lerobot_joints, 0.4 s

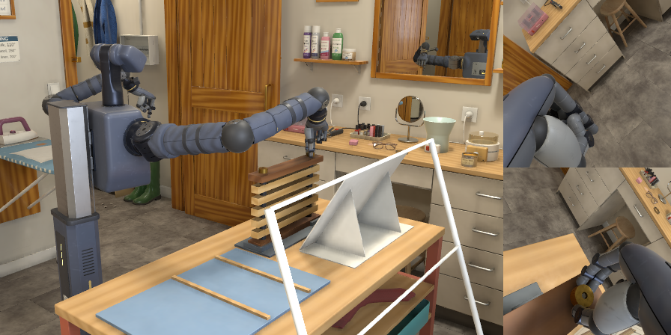R joints 125 74 -111 75 121 -78 -44, 524 -475 257, 0 0 -100, 72 70 0, 21, tips 14 29 124, 24 66 125, 7 65 125, -10 40 62, -21 40 56. L joints 70 97 -43 119 91 -77 23, 422 430 274, 3 0 -100, -100 3 -3, 0, tips 21 -44 80, 17 -47 124, 6 -44 74, -10 -40 66, -22 -39 60. Torso joints 675. Base. Camera -773 -1714 687, 62 74 -26, 77 -64 0
{"right_j1.pos": 125.3, "right_j2.pos": 74.4, "right_j3.pos": -111.2, "right_j4.pos": 75.3, "right_j5.pos": 120.9, "right_j6.pos": -77.9, "right_j7.pos": -43.8, "right_grip.pos": 22, "right_thumb_x.pos": 14.5, "right_thumb_y.pos": 29.0, "right_thumb_z.pos": 124.2, "right_index_x.pos": 24.2, "right_index_y.pos": 65.8, "right_index_z.pos": 125.2, "right_middle_x.pos": 6.6, "right_middle_y.pos": 65.2, "right_middle_z.pos": 125.5, "right_ring_x.pos": -9.5, "right_ring_y.pos": 39.8, "right_ring_z.pos": 62.5, "right_little_x.pos": -21.1, "right_little_y.pos": 39.6, "right_little_z.pos": 56.2, "left_j1.pos": 70.5, "left_j2.pos": 97.1, "left_j3.pos": -42.6, "left_j4.pos": 118.5, "left_j5.pos": 91.2, "left_j6.pos": -77.3, "left_j7.pos": 22.9, "left_grip.pos": 0, "left_thumb_x.pos": 20.9, "left_thumb_y.pos": -44.3, "left_thumb_z.pos": 80.4, "left_index_x.pos": 17.3, "left_index_y.pos": -47.3, "left_index_z.pos": 124.4, "left_middle_x.pos": 6.1, "left_middle_y.pos": -43.8, "left_middle_z.pos": 74.3, "left_ring_x.pos": -10.3, "left_ring_y.pos": -40.3, "left_ring_z.pos": 66.3, "left_little_x.pos": -22.2, "left_little_y.pos": -39.1, "left_little_z.pos": 59.6, "t1.pos": 675.4, "forward.pos": 0.0, "left.pos": 0.0, "turn_left.pos": 0.0}

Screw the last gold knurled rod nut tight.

{"right_j1.pos": 132.8, "right_j2.pos": 80.3, "right_j3.pos": -114.8, "right_j4.pos": 96.4, "right_j5.pos": 87.6, "right_j6.pos": -71.2, "right_j7.pos": 17.7, "right_grip.pos": 6, "right_thumb_x.pos": 16.6, "right_thumb_y.pos": 42.0, "right_thumb_z.pos": 120.3, "right_index_x.pos": 23.2, "right_index_y.pos": 59.8, "right_index_z.pos": 123.2, "right_middle_x.pos": 5.7, "right_middle_y.pos": 58.1, "right_middle_z.pos": 122.2, "right_ring_x.pos": -9.5, "right_ring_y.pos": 39.7, "right_ring_z.pos": 58.5, "right_little_x.pos": -20.7, "right_little_y.pos": 39.8, "right_little_z.pos": 53.3, "left_j1.pos": 70.4, "left_j2.pos": 97.1, "left_j3.pos": -42.7, "left_j4.pos": 118.5, "left_j5.pos": 91.1, "left_j6.pos": -77.2, "left_j7.pos": 22.9, "left_grip.pos": 0, "left_thumb_x.pos": 20.9, "left_thumb_y.pos": -43.8, "left_thumb_z.pos": 80.3, "left_index_x.pos": 16.5, "left_index_y.pos": -48.5, "left_index_z.pos": 124.8, "left_middle_x.pos": 6.3, "left_middle_y.pos": -43.1, "left_middle_z.pos": 74.9, "left_ring_x.pos": -10.3, "left_ring_y.pos": -40.4, "left_ring_z.pos": 66.2, "left_little_x.pos": -22.2, "left_little_y.pos": -39.1, "left_little_z.pos": 59.6, "t1.pos": 675.7, "forward.pos": 0.0, "left.pos": 0.1, "turn_left.pos": 0.0}
